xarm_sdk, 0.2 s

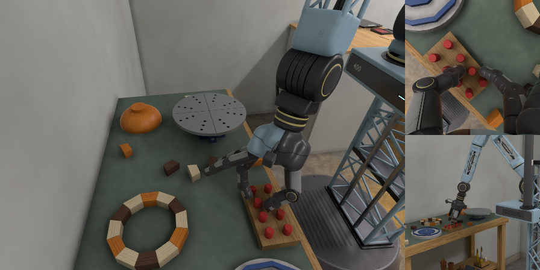R 551 291 56, 23 22 -95, 78 -62 4, 26, tips 0 -26 176, 30 125 157, 0 23 178, -30 125 157. Base. Camera 693 597 490, -4 -78 -63, -100 6 -1
arm.set_servo_cartesian([551.0, 290.8, 55.8, 177.3, -18.6, 52.2])
arm.set_gripper_position(144)
arm.move_thumb(0.0, -25.8, 175.7)
arm.move_index(30.3, 124.6, 156.8)
arm.move_middle(0.0, 23.3, 178.0)
arm.move_ring(-30.3, 124.6, 156.8)
base.move(0.0, 0.0, 0.0)

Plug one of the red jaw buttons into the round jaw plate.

arm.set_servo_cartesian([551.1, 291.0, 51.7, 177.3, -18.6, 52.2])
arm.set_gripper_position(145)
arm.move_thumb(0.0, -26.3, 175.9)
arm.move_index(30.3, 125.1, 157.3)
arm.move_middle(0.0, 23.7, 178.1)
arm.move_ring(-30.3, 125.2, 157.3)
